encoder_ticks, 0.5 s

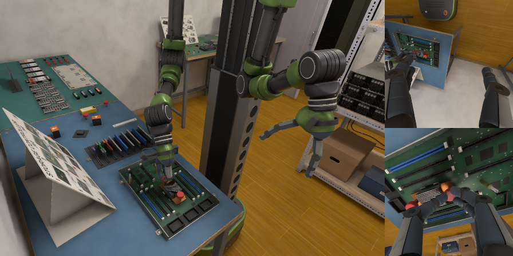R joints -40 3 81 24 -50 140, 412 102 62, 1 0 -100, -35 -94 0, 6, tips 0 -11 143, 12 11 146, -12 15 146. L joints 56 -14 142 -6 -101 -146, 257 430 305, 18 -26 -95, 4 97 -25, 126, tips 0 75 145, 12 -74 147, -12 -74 147. Torso joints 827. Base. Camera 804 569 702, -61 -55 -57, -70 71 7
1592,2087,2968,2322,1475,3645,6,0,-11,143,12,11,146,-12,15,146,2689,1883,3663,1985,902,386,126,0,75,145,12,-74,147,-12,-74,147,827,0,0,2048

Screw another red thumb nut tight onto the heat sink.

1594,2085,2987,2331,1445,3628,38,0,-29,146,12,26,147,-12,25,147,2689,1884,3663,1985,901,386,126,0,75,145,12,-74,147,-12,-74,147,827,0,0,2048
